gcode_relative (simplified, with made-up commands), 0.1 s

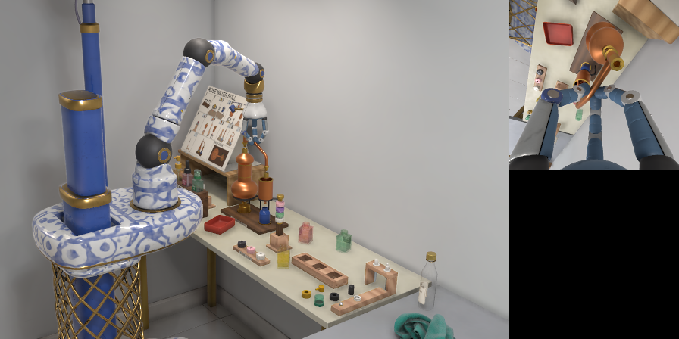R 538 136 305, 1 -4 -100, 100 -3 1, 4, tips 0 -15 146, 6 5 143, -4 6 143. Base. Camera -832 -1779 996, 55 77 -32, 82 -58 1

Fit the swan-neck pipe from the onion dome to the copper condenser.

G91 G1 X-0.8 Y0.2 Z-3.3 A-0.5 B0.3 C-0.5 S15.8
